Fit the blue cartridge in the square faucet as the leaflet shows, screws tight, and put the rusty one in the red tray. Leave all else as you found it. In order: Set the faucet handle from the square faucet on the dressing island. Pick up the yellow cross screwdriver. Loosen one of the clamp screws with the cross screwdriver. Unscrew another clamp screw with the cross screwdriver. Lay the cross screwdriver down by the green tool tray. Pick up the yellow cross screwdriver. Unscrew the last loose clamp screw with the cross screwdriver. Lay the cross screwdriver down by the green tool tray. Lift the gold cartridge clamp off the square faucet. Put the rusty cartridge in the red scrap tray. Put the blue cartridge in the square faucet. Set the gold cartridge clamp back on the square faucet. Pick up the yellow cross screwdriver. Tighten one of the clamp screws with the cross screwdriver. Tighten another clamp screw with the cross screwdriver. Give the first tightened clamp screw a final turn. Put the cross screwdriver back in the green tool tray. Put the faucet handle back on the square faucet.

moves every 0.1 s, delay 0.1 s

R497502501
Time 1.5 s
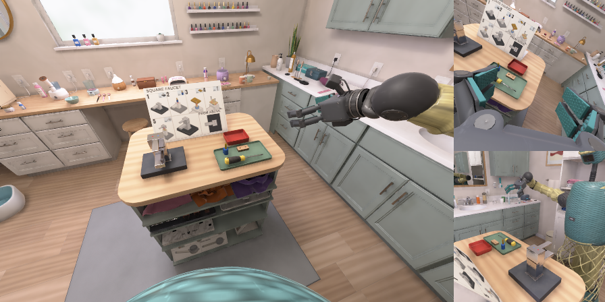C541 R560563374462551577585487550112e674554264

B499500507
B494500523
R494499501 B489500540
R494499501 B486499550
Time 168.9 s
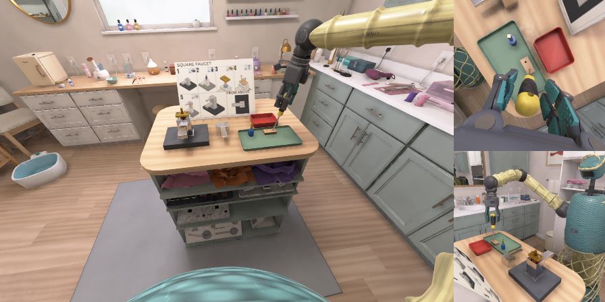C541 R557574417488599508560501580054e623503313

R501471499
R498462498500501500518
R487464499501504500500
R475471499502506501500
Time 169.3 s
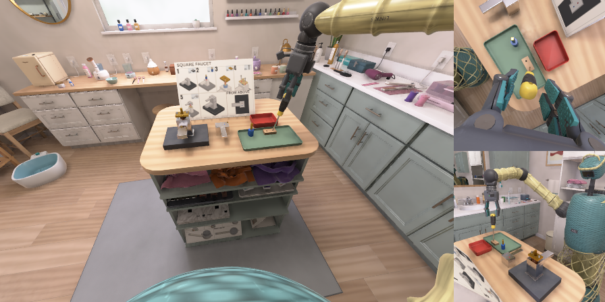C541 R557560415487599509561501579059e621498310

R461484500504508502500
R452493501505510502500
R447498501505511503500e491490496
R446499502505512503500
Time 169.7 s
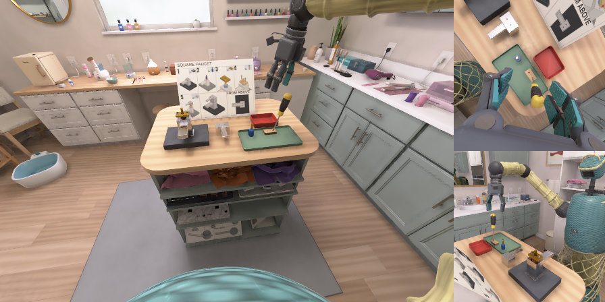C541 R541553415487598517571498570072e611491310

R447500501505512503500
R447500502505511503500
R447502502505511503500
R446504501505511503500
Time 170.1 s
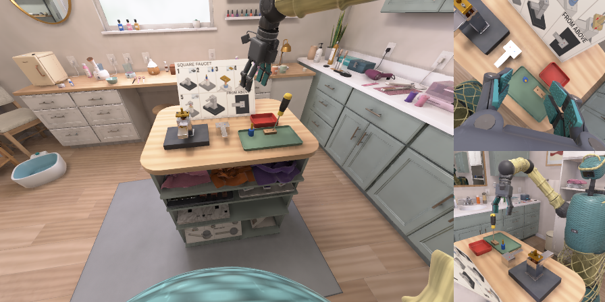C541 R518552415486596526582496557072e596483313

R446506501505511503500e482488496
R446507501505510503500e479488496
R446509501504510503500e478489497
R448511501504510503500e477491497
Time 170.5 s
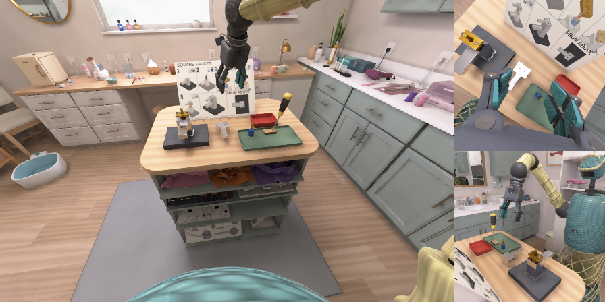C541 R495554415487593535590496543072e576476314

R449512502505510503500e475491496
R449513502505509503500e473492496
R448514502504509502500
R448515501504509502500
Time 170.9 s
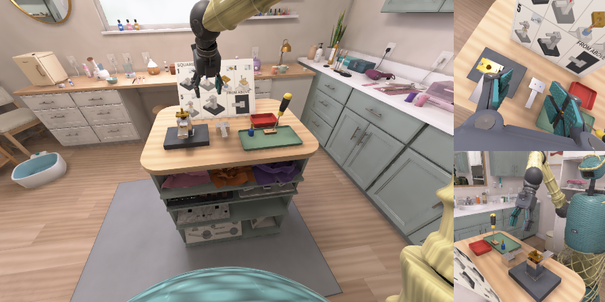C541 R473559414489590542596498529072e554472314

R450515501504509502500
R455512502504508502500
R466510502503506502500e484495492
R478508502502504502500
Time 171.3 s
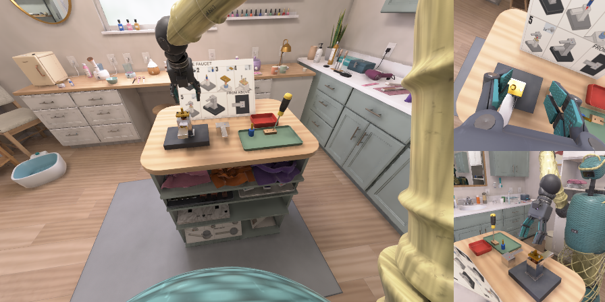C541 R453564414493588548599499517072e533472314

R490504502
R497502502
hold
hold
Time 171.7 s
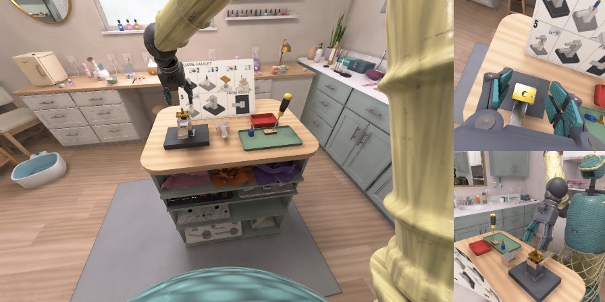C541 R449565414493587549599500514072e530472313

hold
hold
R498502501
R498502502
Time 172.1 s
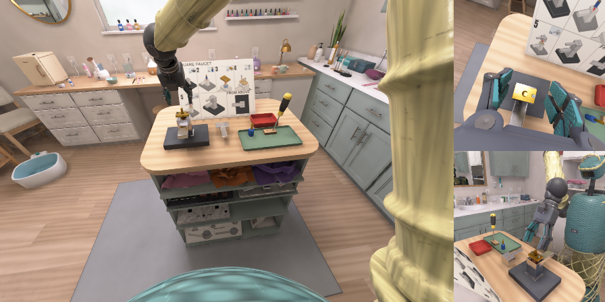C541 R449565414493587549599500514072e530472313

hold
hold
hold
hold
hold
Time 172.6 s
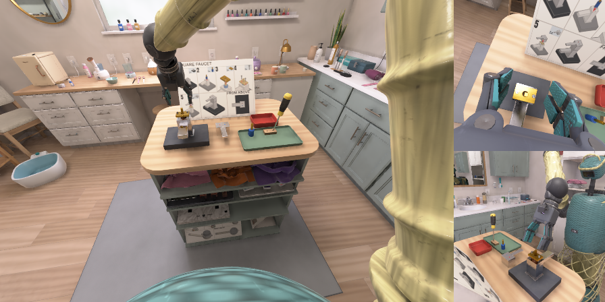C541 R449565414492587549599500514072e530472313

hold
hold
hold
R500502502
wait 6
R499509502501500499500
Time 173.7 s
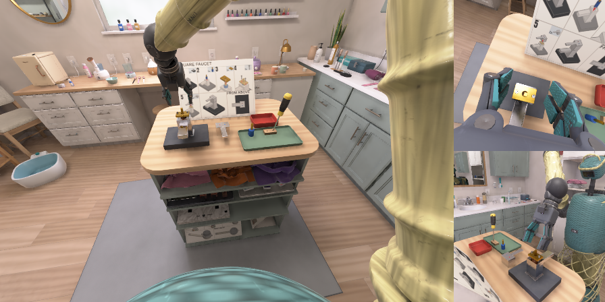C541 R449565414492587549599500514072e530472313

R498517503
R498524503501500499500
R498526503
R499521502
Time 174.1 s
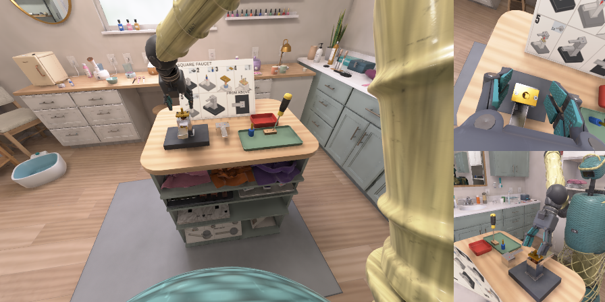C541 R449574415493586550599499514072e526474314

R499513501
hold
hold
R499502502
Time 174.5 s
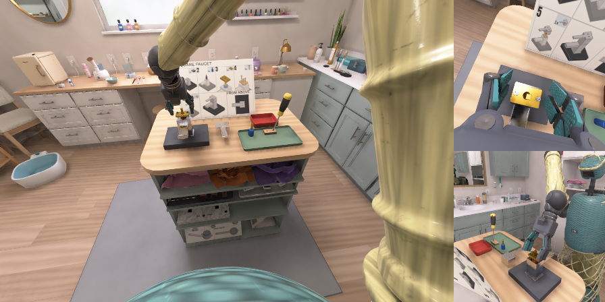C541 R449576414493586551599499514072e525474315

R499502502500501500460
R499502502500501500460
R499501502500500499460
R499502502500500499460
R499502502500500500490
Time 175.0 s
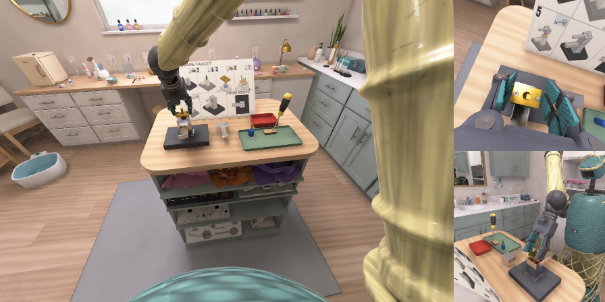C541 R449576414494586551599499514055e525474315

R499502502500500500490
R499502502500500500490
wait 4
R499500502
R499498502
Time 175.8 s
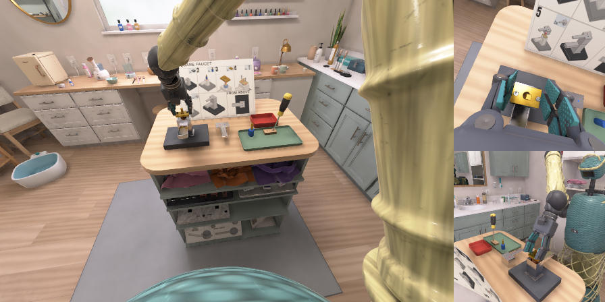C541 R449577414494586551599499514055e525474315

R499496502
R499496501
R499498501
R499500502
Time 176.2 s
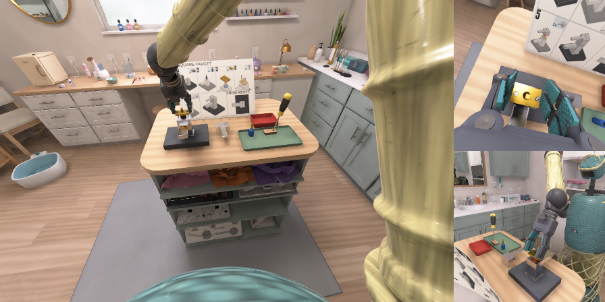C541 R449575414494586551599499514055e525474314

hold
hold
R499496501
R499489501
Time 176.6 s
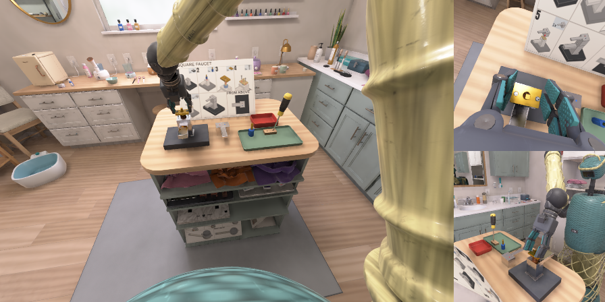C541 R449574414494586551599499514055e526474314

R502479499e531489490
R507475496e536486485
R518481487e544482479
R528493477e549479474
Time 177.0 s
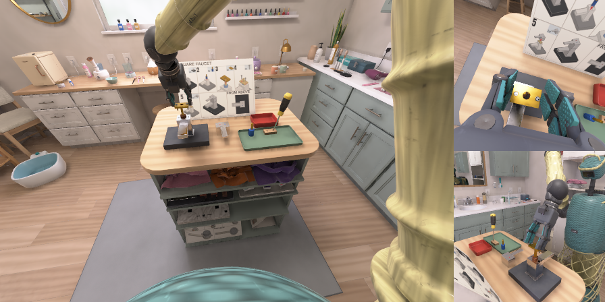C541 R453564411494586551599499514055e532469309

R536503471e552479470
R538509469e552481470
R536515470e548484472
R534521473e542487474
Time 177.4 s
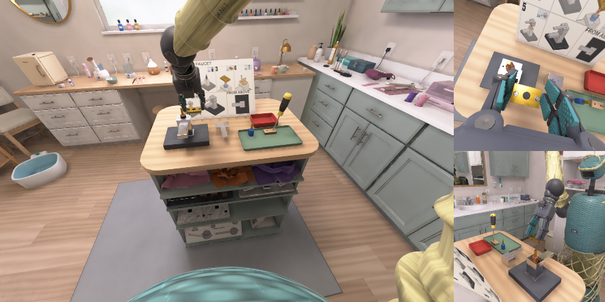C541 R467566400493585552599499514055e540464300

R527531478e530492482
R520540484e516496490
R511548492e500499498
R504551497e487502503
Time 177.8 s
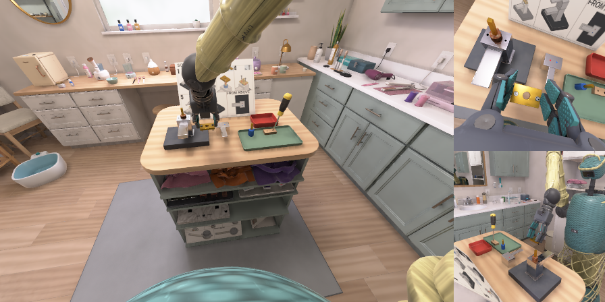C541 R478583390493586551599499514055e540461294

R500550500e478504505
R499546500e473505504
R499534501e480504501
R500523501e489502499
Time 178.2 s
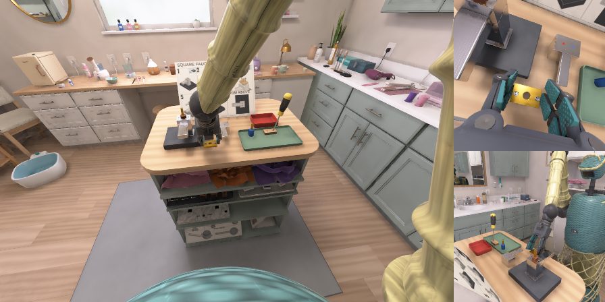C541 R479602390494586551599499514055e523464297

R500516501e497500499
R500513501e498499498
R499511502e500499497
R499508502e503498497
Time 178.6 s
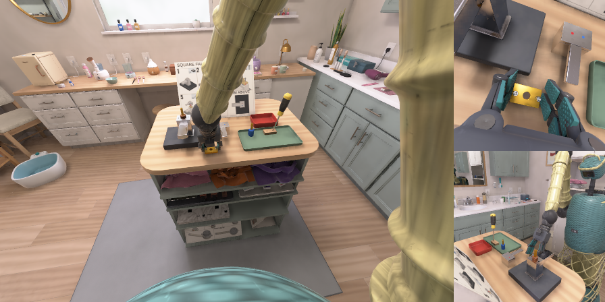C541 R479608390493586551599499514055e515466297

R499505501e508497498
R499504502499500499500e513496499
Re513496497
R499502502
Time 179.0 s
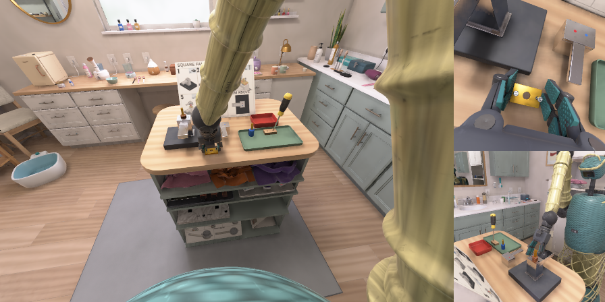C541 R479608390494586551599499514055e515466297

hold
R499502502500500500519
hold
hold
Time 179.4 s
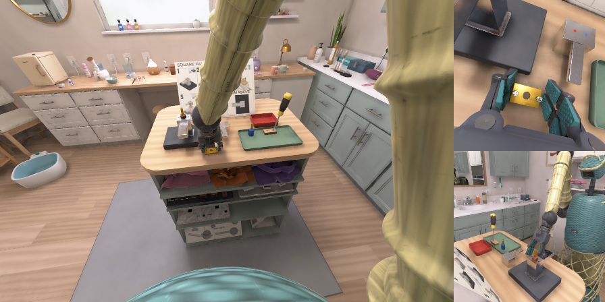C541 R479608390494586551599499514074e514466297

hold
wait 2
R498493502
R498483502
R499469502
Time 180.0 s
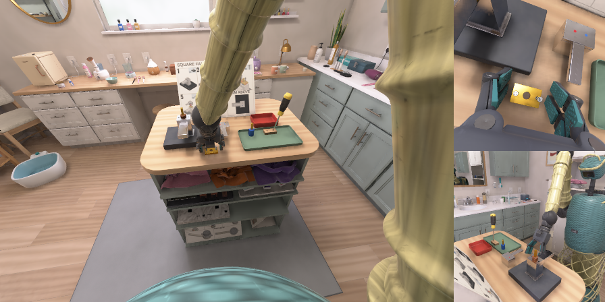C541 R479606390494586551599499514074e520465297

R500458502500500500460
R499450503500500500460e573486489
R498448503500500500460e568490488
R493448506499500500469e561494490
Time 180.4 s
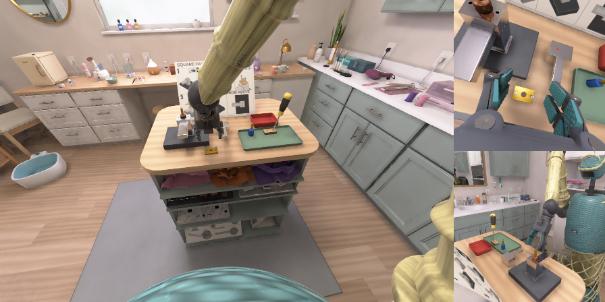C541 R478587390494586551599499514051e540460294

R488452510e551498494
R479460518e535502504
R470472526
R463486533
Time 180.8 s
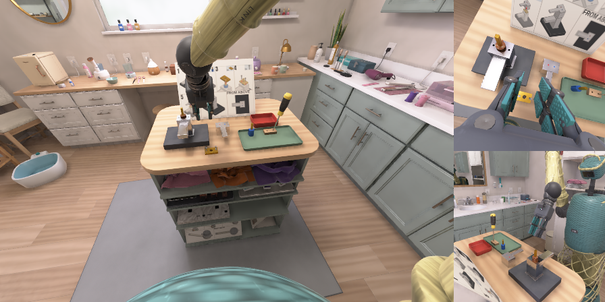C541 R472567395494586550599499514032e546462297

R458496536
R459502535
R462505533500500501500
R470505526
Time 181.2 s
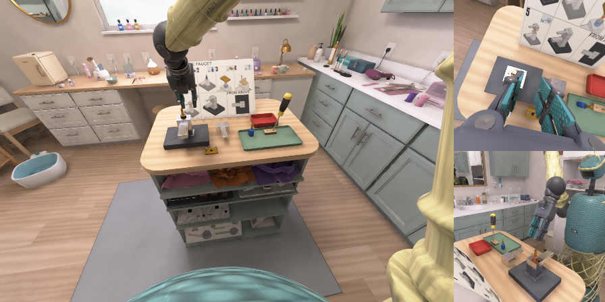C541 R456564408494587549599499514032e534470310

R480504518
R490503509
hold
hold
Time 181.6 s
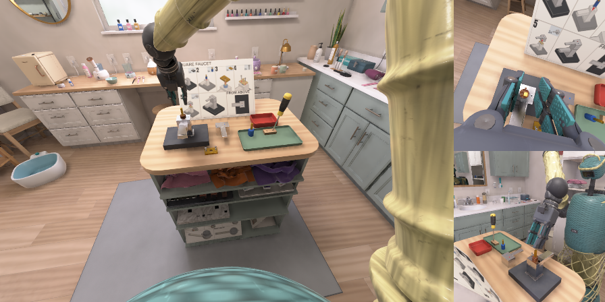C541 R449565414493587549599500514032e530473313

hold
hold
hold
hold
R499508502500500499497e519495495
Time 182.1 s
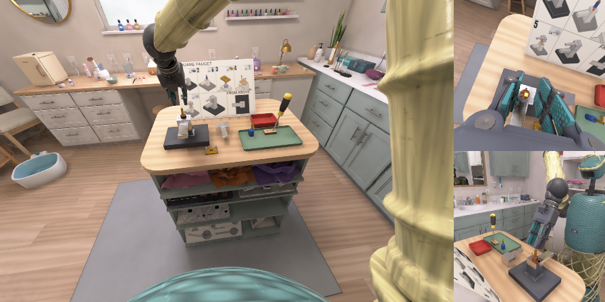C541 R449565414493586550599500514032e530473313

R499516502e515496496
R498523502
R499525502
R499519502
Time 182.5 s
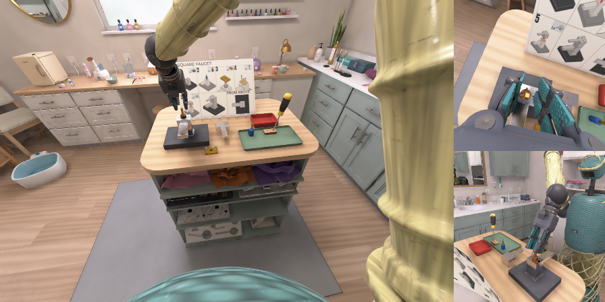C541 R449573414494586550599499514029e527474314

R500512501
R499506501
hold
hold
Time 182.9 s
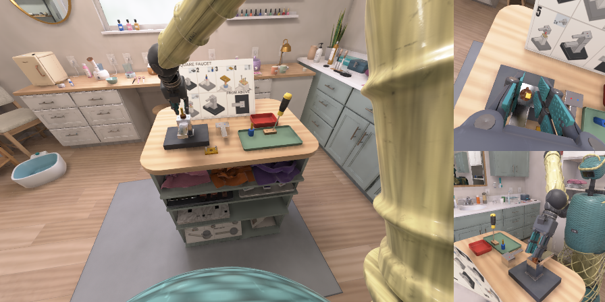C541 R449576414494586550599499514029e526474315

R499502502500500500471
hold
hold
hold
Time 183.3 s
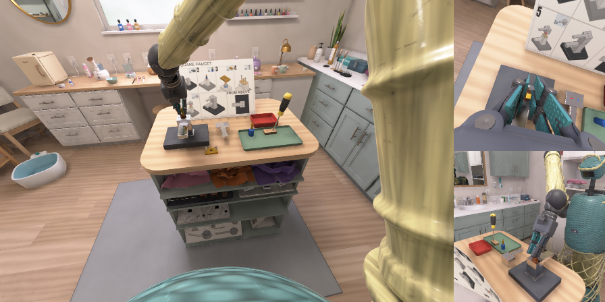C541 R449576414493586550599500514008e526474315

hold
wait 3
R499497502
R499491502
R501482502
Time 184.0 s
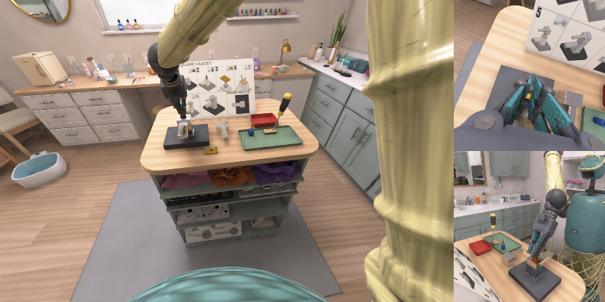C541 R449574414493586550599500514008e527474314

R506477504
R519479509500501500500
R531488514500503500500e544490493
R543498518500504500500e546492494
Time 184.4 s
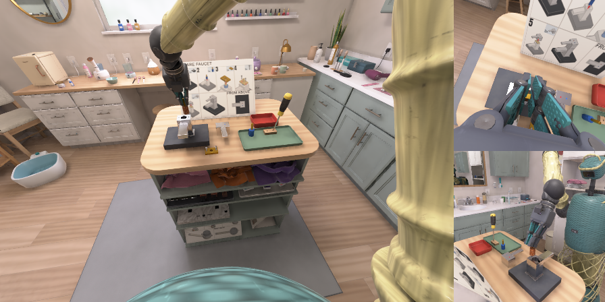C541 R457565417494586550599500512008e535472313

R549505520500505499500
R551508520500505499500
R550508520500505500500
R550508519500505500500
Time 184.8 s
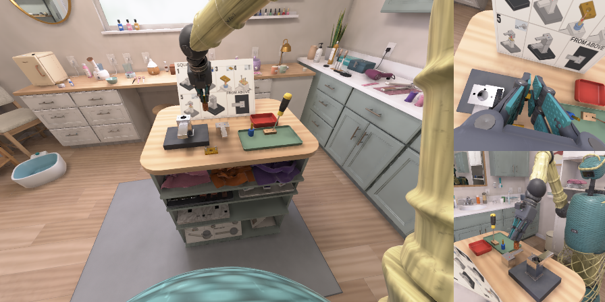C541 R479567425497586551600500505008e546472314

R551508519500505499500e548502498
R551508520500505499500e547503498
R550508519499505500500e548505499
R550508519499505500500
